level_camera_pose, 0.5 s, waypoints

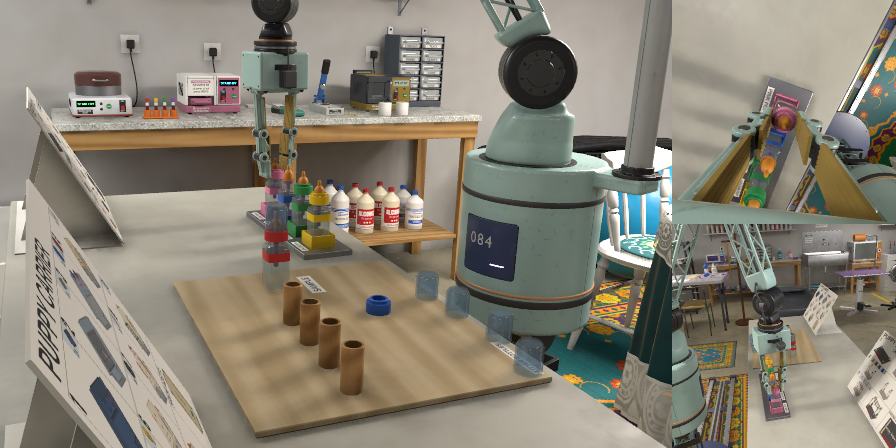R -123 294 1550, 1 100 0, 81 0 59, 37. Base. Camera 418, 1 26 96, 100 -3 0
R469574638501600500581500559037 B500500500

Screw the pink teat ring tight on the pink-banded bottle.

R469574638500600500598500481033 B500501500
